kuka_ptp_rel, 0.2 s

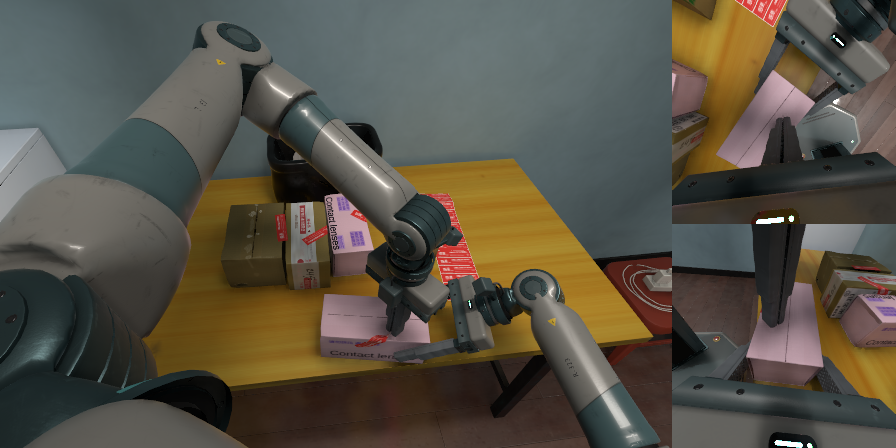R joints 40 4 -53 74 -94 82 -76, 482 176 40, -46 67 -58, 83 56 0, 93. L joints 93 39 -119 127 75 -67 -99, 452 178 100, 0 0 -100, -18 -98 0, 2. Torso joints 731. Camera 120 52 708, 55 44 -71, 62 -78 0

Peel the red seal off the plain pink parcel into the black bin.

R: GRIP(88.7)
L: PTP_REL {A1 0.31, A2 0.22, A3 0.10, A4 0.57, A5 0.18, A6 -0.23, A7 0.23}
L: GRIP(4.3)
